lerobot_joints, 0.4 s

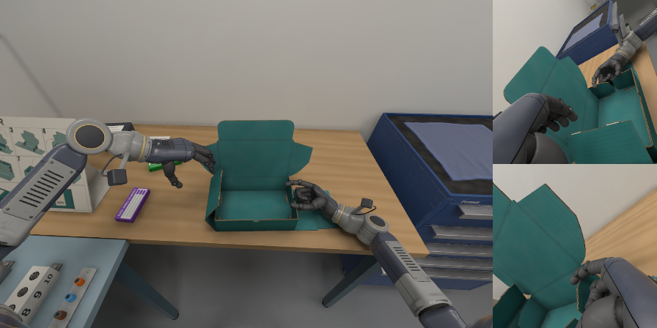R joints 78 37 -92 76 137 -51 -21, 498 -144 59, -3 100 -7, 100 3 6, 46, tips 36 7 123, 26 92 125, 6 44 73, -10 41 65, -21 39 59. L joints 59 70 -69 101 101 -68 -33, 474 133 188, 11 -25 -96, -37 89 -27, 79, tips 15 0 124, 21 -93 126, 4 -94 125, -12 -94 122, -27 -94 108. Torso joints 581. Base. Camera 113 0 586, 71 0 -70, -1 -100 0
{"right_j1.pos": 78.5, "right_j2.pos": 37.0, "right_j3.pos": -92.4, "right_j4.pos": 75.7, "right_j5.pos": 137.4, "right_j6.pos": -50.9, "right_j7.pos": -20.8, "right_grip.pos": 48, "right_thumb_x.pos": 35.7, "right_thumb_y.pos": 6.9, "right_thumb_z.pos": 123.4, "right_index_x.pos": 25.8, "right_index_y.pos": 91.5, "right_index_z.pos": 125.4, "right_middle_x.pos": 6.5, "right_middle_y.pos": 43.8, "right_middle_z.pos": 73.2, "right_ring_x.pos": -10.1, "right_ring_y.pos": 40.7, "right_ring_z.pos": 64.5, "right_little_x.pos": -21.5, "right_little_y.pos": 39.0, "right_little_z.pos": 58.7, "left_j1.pos": 59.3, "left_j2.pos": 70.1, "left_j3.pos": -69.1, "left_j4.pos": 100.6, "left_j5.pos": 100.8, "left_j6.pos": -67.8, "left_j7.pos": -33.2, "left_grip.pos": 82, "left_thumb_x.pos": 14.9, "left_thumb_y.pos": 0.0, "left_thumb_z.pos": 124.3, "left_index_x.pos": 21.1, "left_index_y.pos": -93.5, "left_index_z.pos": 125.6, "left_middle_x.pos": 4.0, "left_middle_y.pos": -93.9, "left_middle_z.pos": 125.3, "left_ring_x.pos": -12.4, "left_ring_y.pos": -93.9, "left_ring_z.pos": 121.6, "left_little_x.pos": -27.2, "left_little_y.pos": -93.6, "left_little_z.pos": 107.6, "t1.pos": 581.3, "forward.pos": 0.0, "left.pos": 0.0, "turn_left.pos": 0.0}

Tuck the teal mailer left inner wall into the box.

{"right_j1.pos": 78.0, "right_j2.pos": 36.8, "right_j3.pos": -92.6, "right_j4.pos": 74.5, "right_j5.pos": 137.1, "right_j6.pos": -51.0, "right_j7.pos": -21.0, "right_grip.pos": 53, "right_thumb_x.pos": 27.0, "right_thumb_y.pos": 1.9, "right_thumb_z.pos": 123.7, "right_index_x.pos": 21.2, "right_index_y.pos": 91.7, "right_index_z.pos": 125.2, "right_middle_x.pos": 6.5, "right_middle_y.pos": 43.8, "right_middle_z.pos": 73.3, "right_ring_x.pos": -10.2, "right_ring_y.pos": 40.7, "right_ring_z.pos": 64.5, "right_little_x.pos": -21.2, "right_little_y.pos": 39.1, "right_little_z.pos": 58.9, "left_j1.pos": 60.6, "left_j2.pos": 59.8, "left_j3.pos": -66.9, "left_j4.pos": 93.4, "left_j5.pos": 108.8, "left_j6.pos": -70.7, "left_j7.pos": -51.2, "left_grip.pos": 51, "left_thumb_x.pos": 15.0, "left_thumb_y.pos": -16.8, "left_thumb_z.pos": 124.4, "left_index_x.pos": 21.1, "left_index_y.pos": -78.3, "left_index_z.pos": 125.7, "left_middle_x.pos": 4.0, "left_middle_y.pos": -77.1, "left_middle_z.pos": 125.3, "left_ring_x.pos": -12.4, "left_ring_y.pos": -77.1, "left_ring_z.pos": 121.6, "left_little_x.pos": -27.1, "left_little_y.pos": -77.1, "left_little_z.pos": 109.3, "t1.pos": 580.7, "forward.pos": 0.0, "left.pos": 0.0, "turn_left.pos": 0.0}
